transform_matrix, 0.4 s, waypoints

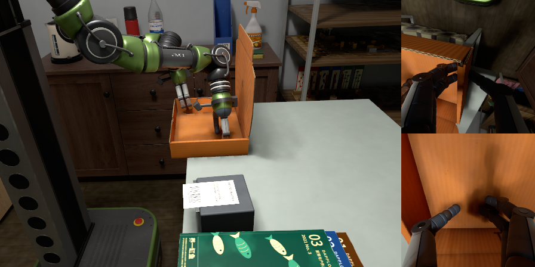R 531 -48 18, 3 3 -100, -14 99 2, 38, tips 0 -23 143, 12 38 145, -12 26 146. L 408 171 26, 22 -21 -95, -5 97 -22, 15, tips 0 7 143, 12 -25 146, -12 -25 147. Base. Camera 488 -889 526, -3 86 -51, 100 1 -4
right matrix: -0.990 -0.138 0.027 0.531 -0.137 0.990 0.028 -0.048 -0.031 0.024 -0.999 0.018; gripper: 0.038; thumb: 0.000 -0.023 0.143; index: 0.012 0.038 0.145; middle: -0.012 0.026 0.146
left matrix: -0.974 -0.045 0.220 0.408 -0.092 0.974 -0.206 0.171 -0.205 -0.221 -0.953 0.026; gripper: 0.015; thumb: 0.000 0.007 0.143; index: 0.012 -0.025 0.146; middle: -0.012 -0.025 0.147
base: 0.000 0.000 0.000

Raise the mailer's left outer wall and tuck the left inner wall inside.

right matrix: -0.990 -0.138 0.029 0.529 -0.137 0.990 0.022 -0.052 -0.032 0.018 -0.999 0.004; gripper: 0.048; thumb: 0.000 -0.032 0.145; index: 0.012 0.032 0.146; middle: -0.012 0.032 0.147
left matrix: -0.975 -0.035 0.220 0.409 -0.047 0.997 -0.053 0.167 -0.217 -0.062 -0.974 0.029; gripper: 0.017; thumb: 0.000 0.009 0.143; index: 0.012 -0.027 0.147; middle: -0.012 -0.027 0.147
